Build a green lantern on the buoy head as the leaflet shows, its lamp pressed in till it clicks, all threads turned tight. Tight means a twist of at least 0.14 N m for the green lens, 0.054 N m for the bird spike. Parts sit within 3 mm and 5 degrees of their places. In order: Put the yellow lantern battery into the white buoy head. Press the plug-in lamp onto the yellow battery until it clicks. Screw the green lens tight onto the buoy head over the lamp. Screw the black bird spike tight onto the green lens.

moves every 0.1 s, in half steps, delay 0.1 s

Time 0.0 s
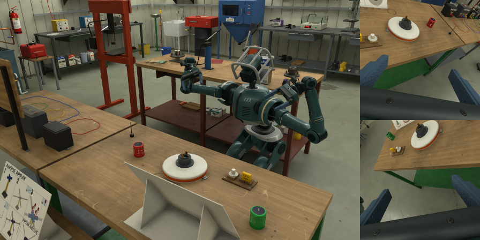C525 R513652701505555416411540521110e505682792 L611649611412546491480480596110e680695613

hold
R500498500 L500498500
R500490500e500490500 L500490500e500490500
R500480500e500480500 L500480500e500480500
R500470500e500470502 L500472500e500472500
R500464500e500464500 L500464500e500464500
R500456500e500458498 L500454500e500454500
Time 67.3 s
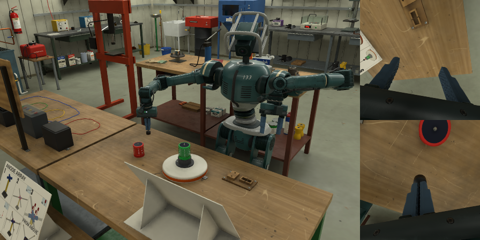C525 R447691632499600500400499503003e464645702 L593656541487595470594521525072e675605567

R566468426500446500500
R563470424500446500500
R563472424498442500500
R566472426498440500500e510472427
R566470426500436500500e513460425
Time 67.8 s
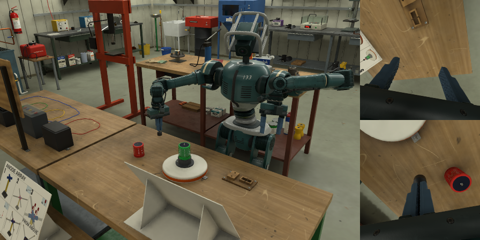C525 R464682611500600501414500449003e465644681 L593656541487594470594521525072e675605567

R562472428500434500500
R560476430500432500500
R554480437498432500500e526472434
R549482443498434500500e527468442
R545484447500440500500e529474446
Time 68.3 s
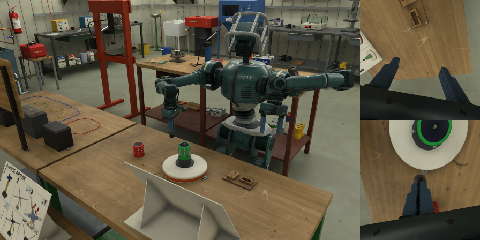C525 R483674589500600500467500406003e471636661 L593656541487595470594521525072e675605567

R547486447500458500500
R547488445498480498500
R541494451498488500500
R534500462500490500500
R522506475500490500500
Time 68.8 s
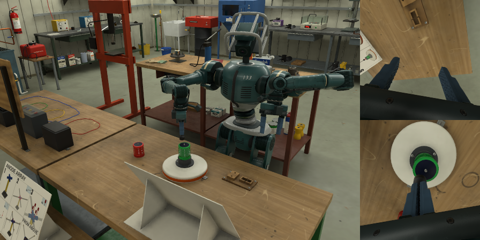C525 R495671574500600500501500400003e480631646 L593656541487595470594521525072e675605567

R513510485500490500500
R506508494
hold
hold
R500500500
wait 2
R492508504
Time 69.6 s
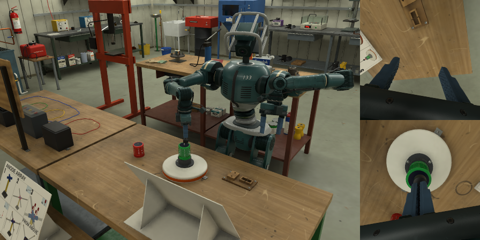C525 R499672570500600500507500400003e484631642 L593656541487595470594521525072e675605567

R487516509
R490518507
R496514500500506500500
R500508498500544500500
R500504500500586500500
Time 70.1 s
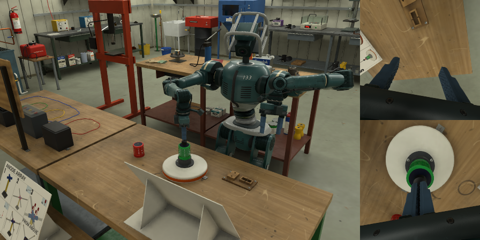C525 R497676571500600501505501400003e482633644 L593656541487595470594521525072e675605567

R500504500500606500500
R500504500500610500500
R500504500500610498500
R500504500500610498500
R500504500500608500500
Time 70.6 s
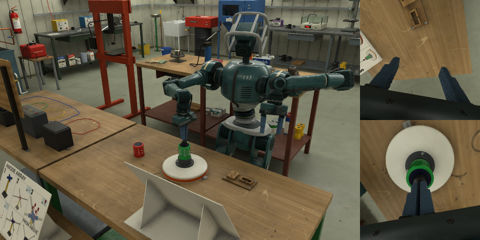C525 R497676572500600500430500429003e482633644 L594656541487594470594521525072e675605567

R500504500500610498500
R500504500500610498500
R500504500500610498500
R500504500500610498500
R500504500500608498500e502516498
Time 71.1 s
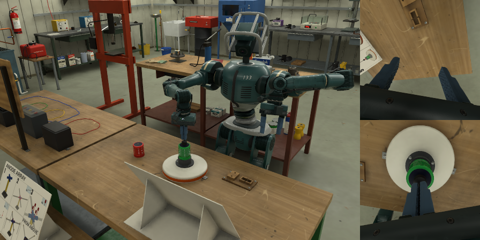C525 R497676572500600500403500523003e482634644 L594656541487594470594521525072e675605567

R500504500500610498500
R500504500500610498500
R500504500500610498500
R500504500500610498500
R498504500500608498500
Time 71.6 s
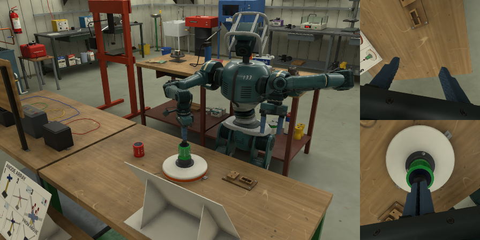C525 R497676572499600500480500598003e483637643 L593656541487594470594521525072e675605567

R498504500500610498500
R500504500500610498500
R500504500498602498500
R498504500498564498500
R498504500498524498500
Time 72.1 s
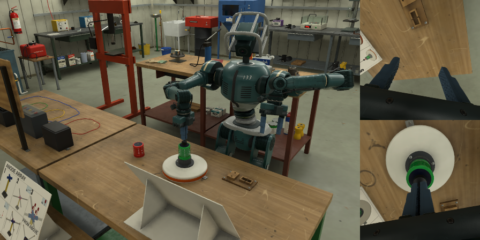C525 R497676572499600501565500576003e483638643 L594656541487595470594521525072e675605567

hold
hold
R500500500500500500500
hold
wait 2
R498500500500500500511
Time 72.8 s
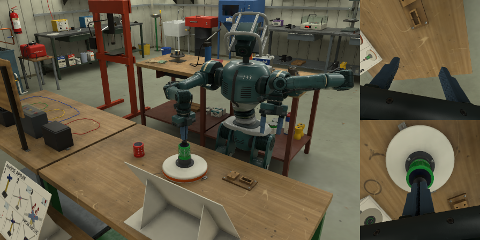C525 R497676572499600501578500562003e484638643 L593656541487595470594521525072e675605567

hold
hold
hold
R502500500500498500500
R502502500498466498500
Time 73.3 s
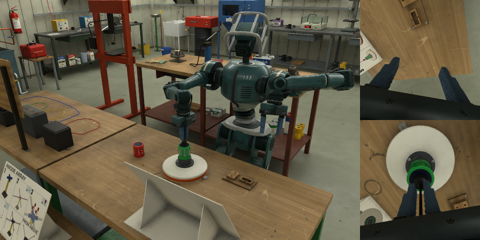C525 R497676572499600501578500562014e484638643 L593656541487594470594521525072e675605567

R500502500498424498500
R498502500498402500500
R500500500498396500500
R502500500500398502500
R500500500500396502500
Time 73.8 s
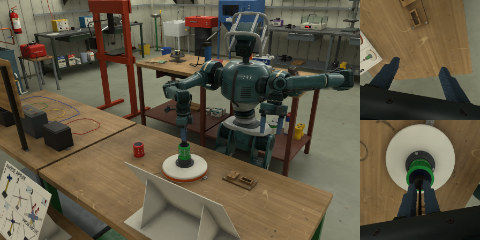C525 R497676572500600500523500597014e483637644 L593656541487595470594521525072e675605567

R500500500500396500500
R500500500500398500500
R500500500498398500500
R500500500498398500500
R500500500500396500500
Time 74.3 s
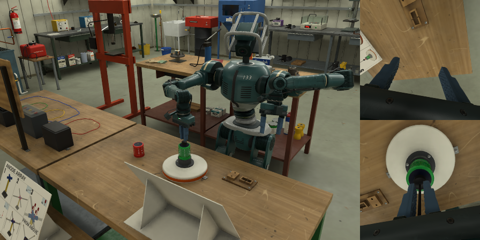C525 R497676572500600500425500566014e482635644 L593656541487595470594521525072e675605567

R500500500500398502500
R500500500498398500500
R500500500498396500500
R500500500500396500500
R500500500500398500500
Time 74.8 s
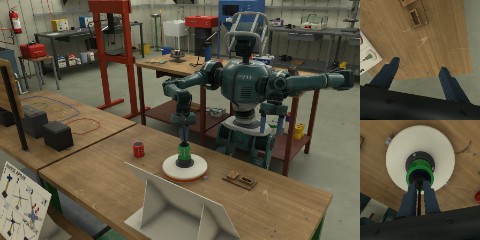C525 R497676572500600500404500474014e482634644 L593656541487594470594521525072e675605567

R500500500498398500500
R500500500498396500500
R500500500500396502500
R500500500500398502500
R500500500500396500500
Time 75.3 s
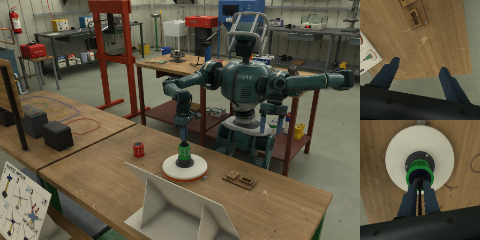C525 R497676572500600500459500409014e482633644 L593656541487594470594521525072e675605567

R500500500500398500500
R500500500500398500500
R500498500498396500500
R500498500498396500500
R500500500500398500500
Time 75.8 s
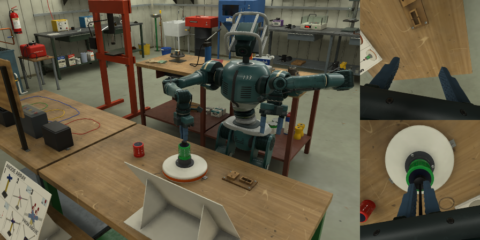C525 R497676572500600500553500415014e482632644 L593656541487595470594521525072e675605567

R500500500500398502500
R500500500500400502500
R500500500500432500500
R500500500500472500500
hold
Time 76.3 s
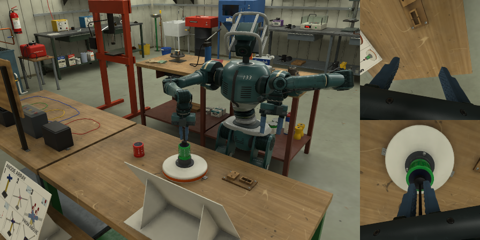C525 R497676572500600500599500486014e482631644 L593656541487595470594521525072e675605567

hold
R500500500500502500486
hold
hold
hold
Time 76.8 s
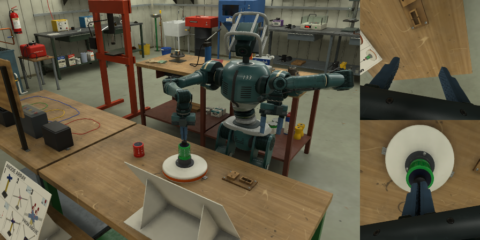C525 R497676572500600500599500488004e482631644 L593656541487595470594521525072e675605567

R500500500500516500500
R500500500500556498500
R500502500500588498500
R500502500500602498500e500508498
R500502500500604498500
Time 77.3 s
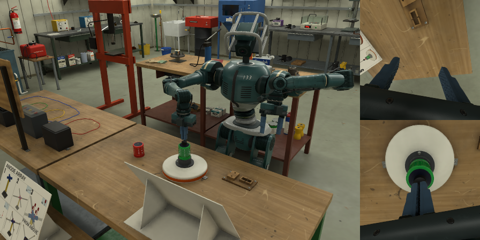C525 R497676572499600500588501452003e482631644 L593656541487594470594521525072e675605567

R500502500500604498500
R500502500500604498500
R500502500500604498500
R500502500500602498500
R500502500500604498500
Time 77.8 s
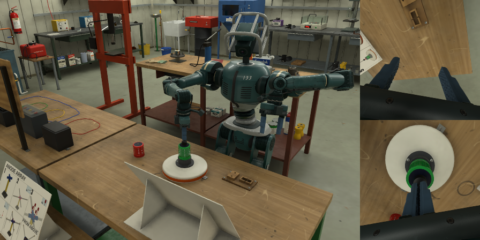C525 R497676572499600500499500400003e482632644 L593656541487594470594521525072e675605567

R500502500500606498500
R500502500500604498500
R500502500500604498500
R500502500498602498500e498512502
R500502500498604498500
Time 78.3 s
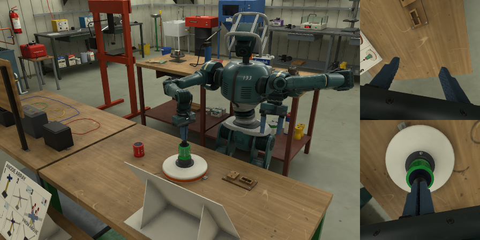C525 R497676571499600501416500446003e483633643 L593656541487595470594521525072e675605567

R500502500498604498500
R500502500498602498500
R500502500498604498500
R500502500498604498500
R500502500500604498500
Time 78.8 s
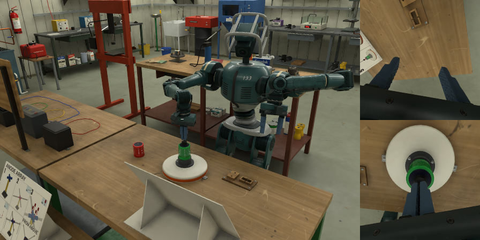C525 R497676571500600501408500540003e483634643 L593656541487594470594521525072e675606568

R500502500500604498500
R500502500500602498500
R500502500500604498500
R500502500500606498500e500512502
R500502500500604498500
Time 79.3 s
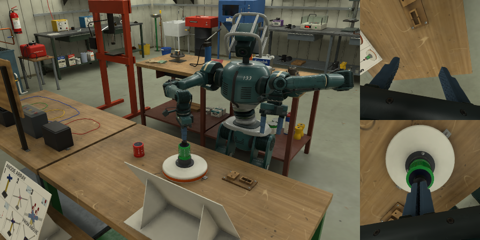C525 R497676572500600500474500596003e483636643 L593656541487594470594521525072e675606568

R500502500500602498500
R500502500500604498500
R500502500500604498500
R500502500500588498500
R500500500500546500500
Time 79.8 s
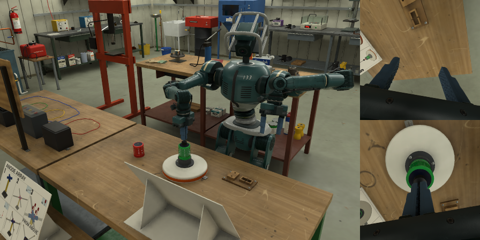C525 R497676572500600500572500569003e483638643 L594656541487595470594521525072e675605567

hold
hold
R500500500498500500511
hold
hold
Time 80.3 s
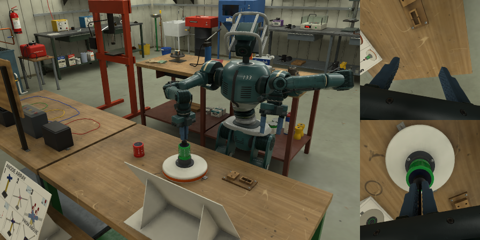C525 R497676572500600500580500560009e483638643 L593656541487595470594521525072e675605567

hold
R498500498500496500500
R498500500500464500500
R500500500500424500500
R502500500500404500500
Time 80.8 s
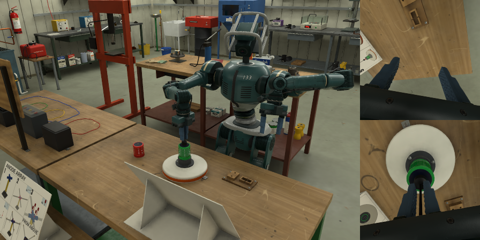C525 R497676572500600500567501574014e483638643 L593656541487594470594521525072e675605567

R502500500500398500500
R500500500500396500500
R500500500500396502500
R500500500498396502500
R500500500498396500500
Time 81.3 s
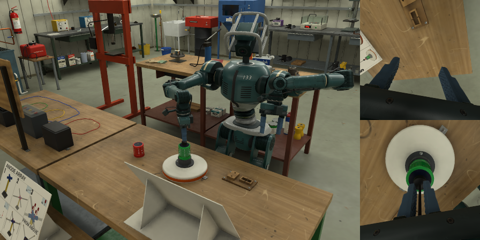C525 R497676572500600500476500597014e483636643 L593656541487595470594521525072e675605567

R500500500500398500500
R500500500500396500500
R502500500500396500500
R500500500498396500500
R500500500498398500500
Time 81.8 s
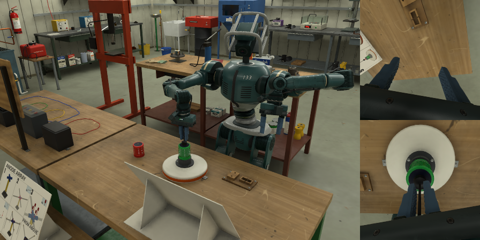C525 R497676572500600500406500534014e482634644 L593656541487595470594521525072e675605567

R500500500500398502500
R500500500500398502500
R500500500498396500500
R500500500498398500500
R500500500500398500500
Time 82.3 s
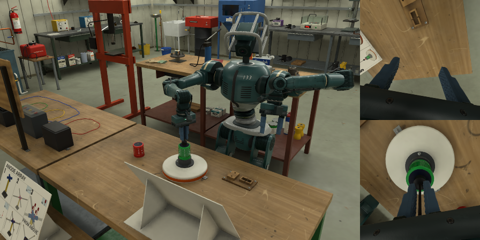C525 R497676572500600500420500441014e482633644 L593656541487595470594521525072e675605567

R500500500500398500500
R500500500500396500500
R500500500500396502500
R500500500500398500500
R500500500500398500500
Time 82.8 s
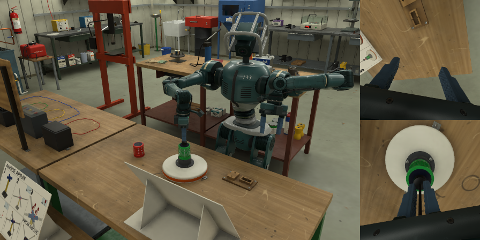C525 R497676572500600500505500400014e482632644 L593656541487595470594521525072e675605567

R500500500498398500500
R500500500498396500500
R500500500500396500500
R500500500500398502500
R500500500500400502500
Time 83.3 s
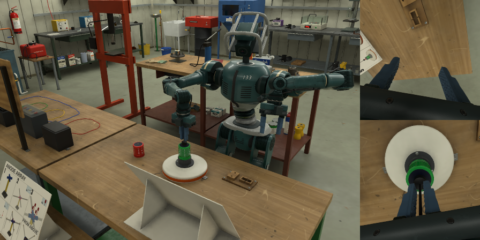C525 R497676572500600500580500440014e482631644 L593656541487594470594521525072e675605567

R498500500500434500500
R500500500500474500500
hold
hold
R500500500500500500486
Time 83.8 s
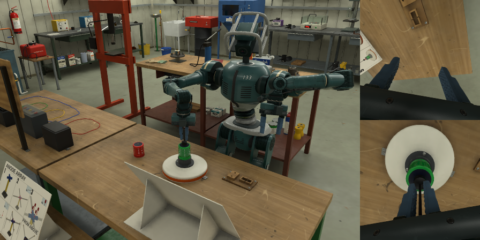C525 R497676572500600500599500486014e482631644 L593656541487595470594521525072e675605567

hold
hold
hold
R500500500500504500500
R500500500500536500500
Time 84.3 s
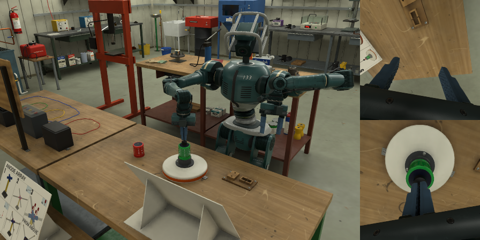C525 R497676571500600500599500486003e482631644 L593656541487595470594521525072e675605567

R500500500500576498500e500510498
R500500500500598498500
R500500500500602498500
R500500500500602498500
R500500500500602498500
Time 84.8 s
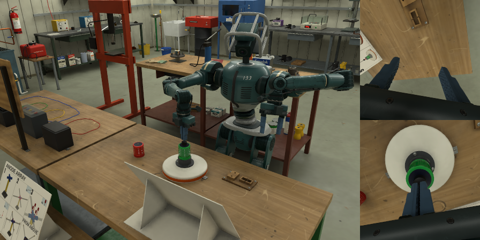C525 R497676572499600500568500427003e482632644 L593656541487594470594521525072e675605568

R500500500500602498500
R500500500500604498500
R500500500500602498500
R500500500500602498500
R500500500500604498500
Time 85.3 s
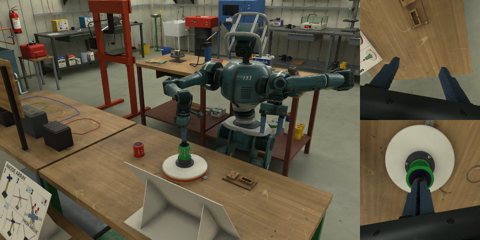C525 R497676572499600501478500403003e482633644 L593656541487594470594521525072e675605568

R500500500500604498500
R500500500498602498500
R500500500498602498500
R500500500500604498500
R500500500500602498500
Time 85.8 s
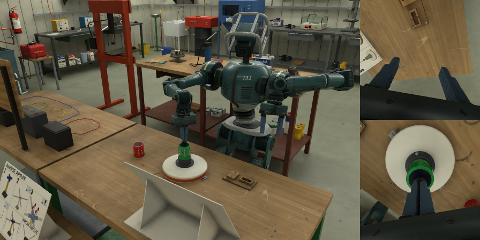C525 R497676571500600501404500474003e482633644 L593656541487595470594521525072e675605568

R500500500500602498500e500512502
R500500500500604498500
R500500500500604498500
R500500500500602498500
R500500500500602498500
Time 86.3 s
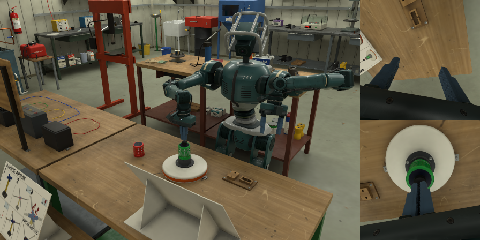C525 R497676571500600500419500558003e483635643 L593656541487595470594521525072e675605567

R500500500500602498500
R500500500500602498500
R500500500500604498500
R500500500500602498500
R500500500500604498500
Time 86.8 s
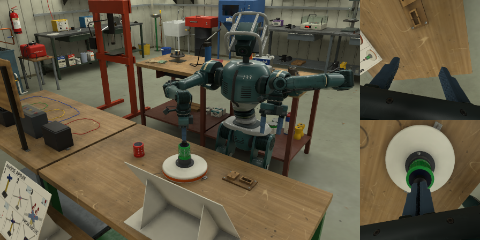C525 R497677572500600500502500600003e483637643 L593656541487595470594521525072e675605567

R500500500500604498500
R500500500500600498500
R500500500498566498500
R500500500498528498500
hold
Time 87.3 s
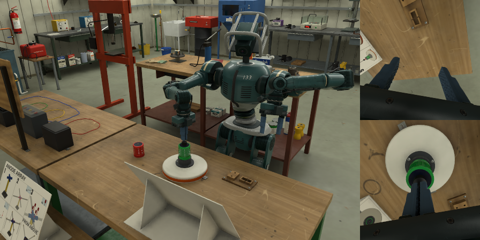C525 R497677572500600500579500561003e483638643 L593656541487595470594521525072e675605567

hold
R500500500498498500511
hold
hold
R498502500500500498500
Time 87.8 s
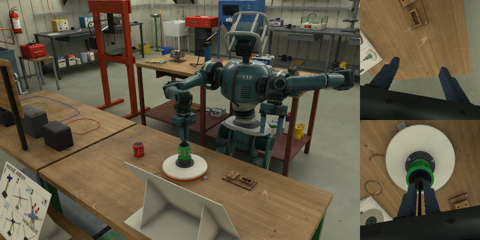C525 R497677572499600500579501561014e483638643 L593656541487594470594521525072e675605567

R500502500500498498500
R500500500500466500500
R500498500500424500500
R500500500500402500500
R500500500498398500500
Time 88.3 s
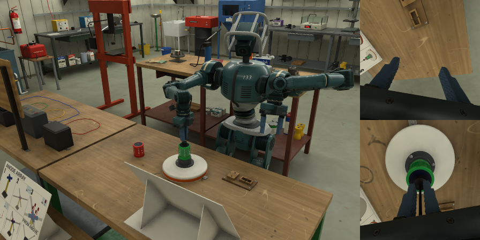C525 R497677572500600500559500581014e483637643 L593656541487595470594521525072e675605567

R500500500498398502500
R502500500500396502500
R502500498500396500500
R500500498498398500500
R500500500498396500500
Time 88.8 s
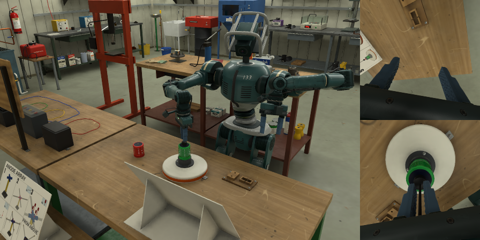C525 R497677571500600500457500590014e483636644 L593656541487595470594521525072e675605567

R500500502500396502500
R500500500500398502500
R500500500500398500500
R500500500500398500500
R500500500498396500500e500502498
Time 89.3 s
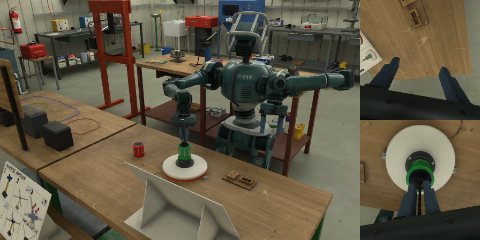C525 R497677572500600500401500515014e482634644 L593656541487595470594521525072e675605567

R500500500498396500500
R500500500500398500500
R500500500500396500500
R500500500500396500500
R500500500498398500500
